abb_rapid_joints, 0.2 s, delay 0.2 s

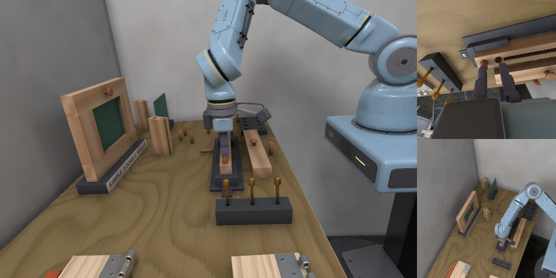R joints 20 53 58 113 135 -59 -93, 504 150 87, 1 0 -100, 0 -100 0, 21. Torso joints 531. Base. Camera 483 676 328, 10 -92 -37, -99 -7 -9
MoveAbsJ [20.5,53.4,57.5,113.2,134.8,-59.2,-92.9], vmax, fine, tool0;
g_MoveTo 21.1;
Set_torso [530.8];
Set_base [0.0,0.0,0.0];

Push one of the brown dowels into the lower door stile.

MoveAbsJ [21.4,52.4,58.4,113.3,137.2,-60.2,-94.0], vmax, fine, tool0;
g_MoveTo 25.1;
Set_torso [529.7];
Set_base [0.0,0.1,0.0];
